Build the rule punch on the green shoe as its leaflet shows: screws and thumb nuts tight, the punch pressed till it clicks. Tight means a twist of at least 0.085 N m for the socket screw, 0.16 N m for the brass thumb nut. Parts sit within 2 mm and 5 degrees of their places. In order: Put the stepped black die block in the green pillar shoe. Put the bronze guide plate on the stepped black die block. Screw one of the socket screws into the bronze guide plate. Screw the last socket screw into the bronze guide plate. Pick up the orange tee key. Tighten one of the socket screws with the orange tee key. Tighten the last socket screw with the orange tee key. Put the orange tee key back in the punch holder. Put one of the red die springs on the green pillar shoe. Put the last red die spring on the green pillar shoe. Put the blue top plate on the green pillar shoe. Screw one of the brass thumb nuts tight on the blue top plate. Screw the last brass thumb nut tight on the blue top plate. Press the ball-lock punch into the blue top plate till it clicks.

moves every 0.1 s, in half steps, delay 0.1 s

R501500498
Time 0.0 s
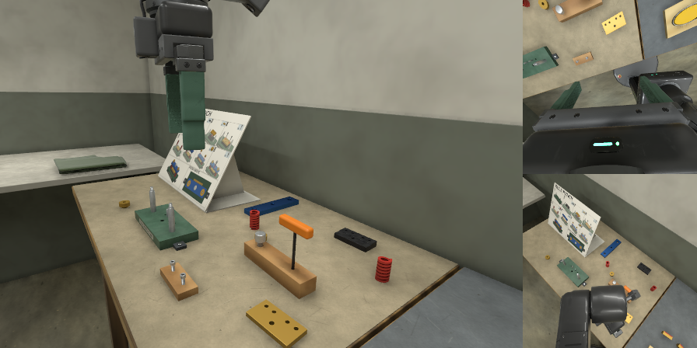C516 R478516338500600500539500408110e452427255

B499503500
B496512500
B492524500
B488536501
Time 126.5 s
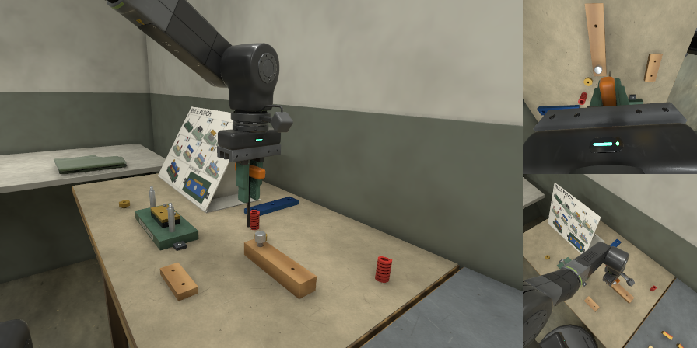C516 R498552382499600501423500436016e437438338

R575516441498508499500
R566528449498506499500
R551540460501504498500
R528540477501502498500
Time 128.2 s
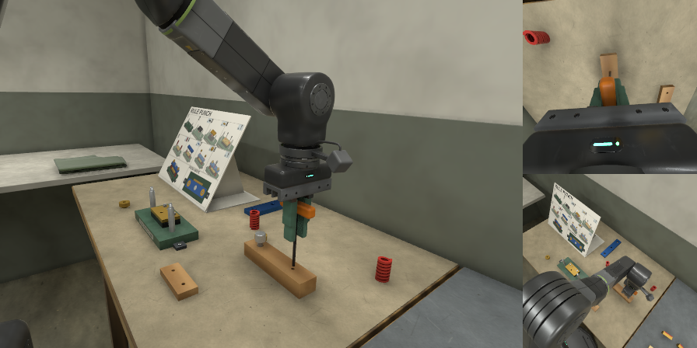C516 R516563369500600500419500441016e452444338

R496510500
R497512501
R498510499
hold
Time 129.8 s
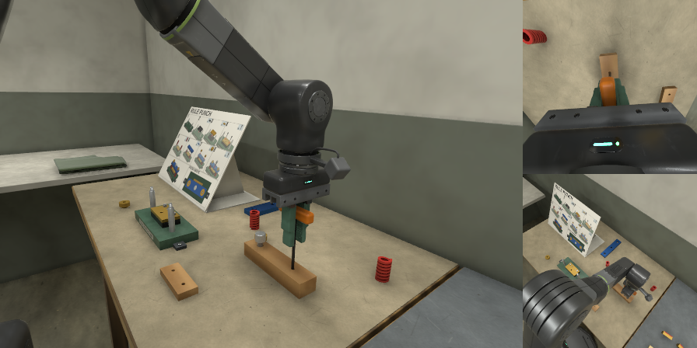C516 R516565369500600500419500441016e453445339

R498514499
R498530499
R498532499
R498522499
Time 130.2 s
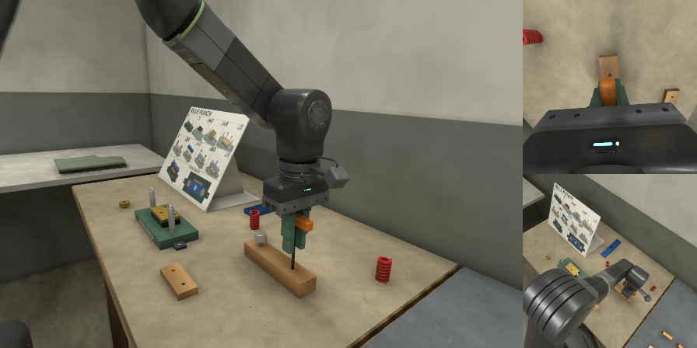C516 R516570369500600500419500441016e455447340

R498512499
hold
hold
R498500499500500500534
hold
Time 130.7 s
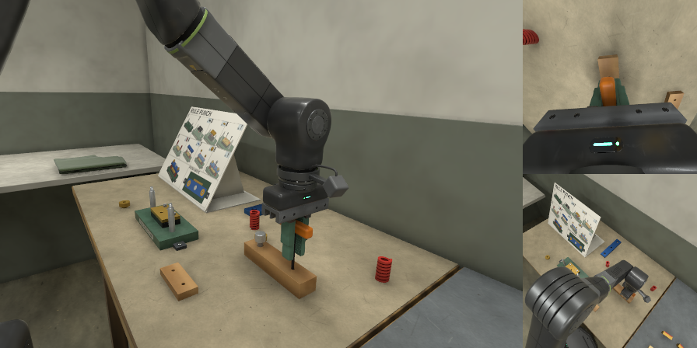C516 R516572369500600500419500441016e456448341

hold
hold
hold
hold
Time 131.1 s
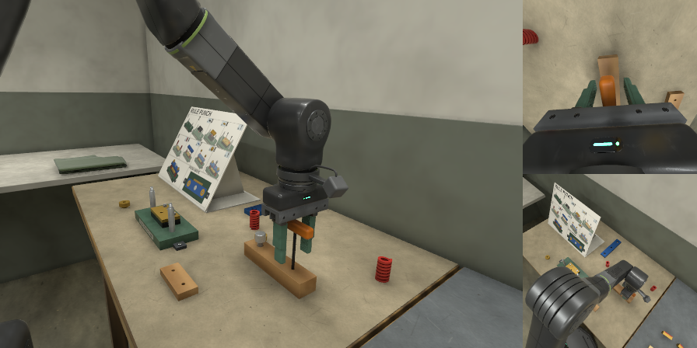C516 R516572369500600500419500441050e456448341

R499494497
R499476497
R498456499
R498436499
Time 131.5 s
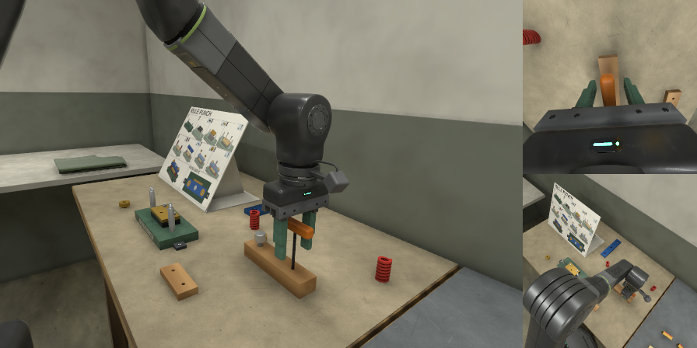C516 R516569369500600500419500441050e455447340

R501424498
R512420499
R527428501
R557458504
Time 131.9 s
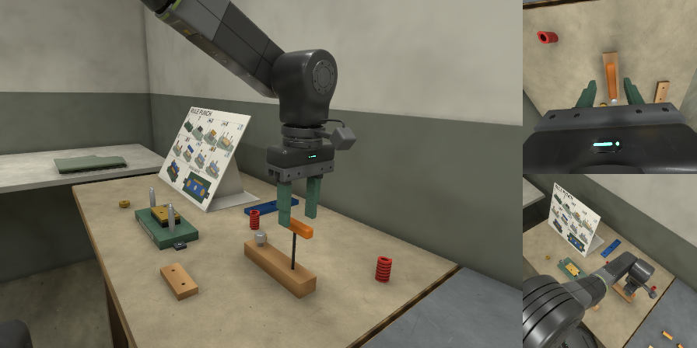C516 R518553369500600500419500441050e449442335

R586488505500502500500
R602512505500504500500
R605524504
R602534505500502500500
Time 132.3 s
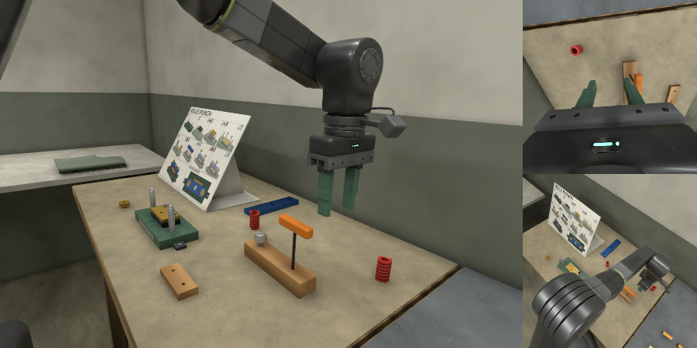C516 R536552371500600500418500442050e459448338

R595540506
R580550504501502498500
R560554503
R533546502501502498500
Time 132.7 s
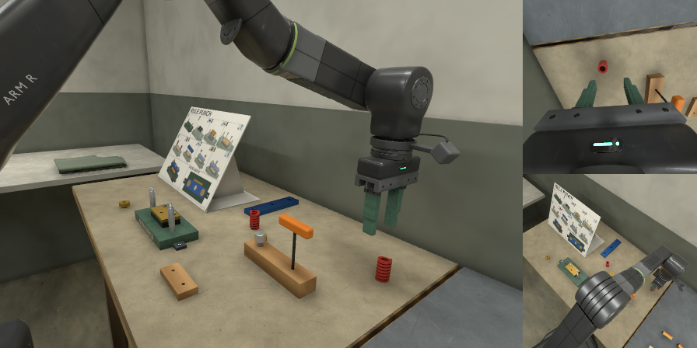C516 R556561372499600500418500443050e475463343

R512534499
R500518500
R498506499
hold
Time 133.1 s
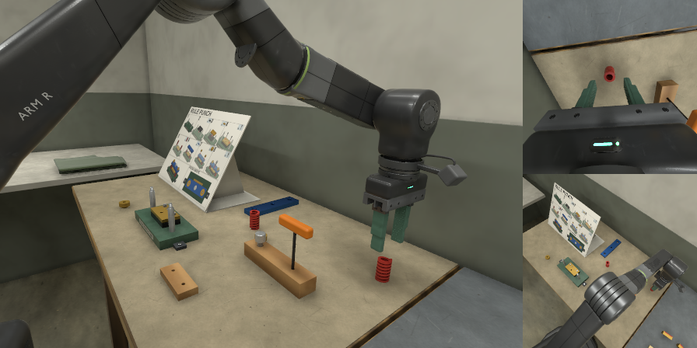C516 R559568373500600500417500444050e480469344

hold
R498516499
R498536499
R498546499
R498544499
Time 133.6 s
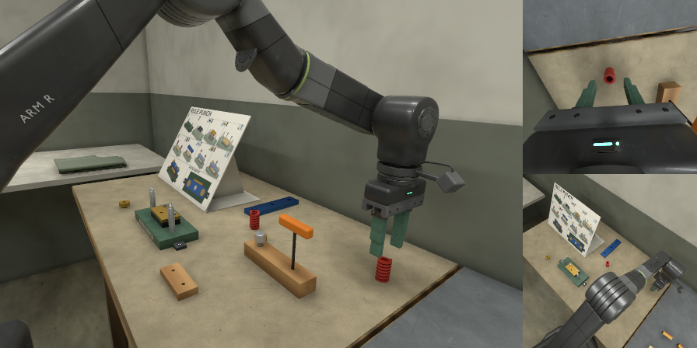C516 R559572373500600500417500444050e481471345

R498538499
R498530499
R498516499
hold
